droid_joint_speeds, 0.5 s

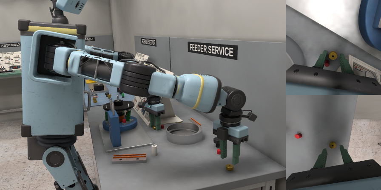R joints 83 51 -93 52 -88 73 -15, 522 -522 49, -1 0 -100, 27 -96 0, 41. L joints 84 2 -104 79 78 -73 97, 401 -52 15, 0 0 -100, -27 96 0, 41. Torso joints 516. Base. Camera 57 -1256 494, 23 94 -24, 97 -25 -6

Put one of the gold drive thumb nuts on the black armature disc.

[0.00, 0.00, 0.00, 0.00, 0.00, 0.00, 0.00, 0.63, 0.01, 0.01, 0.01, 0.02, 0.01, -0.02, 0.01, 0.99, 0.000, 0.000, 0.000, 0.000]
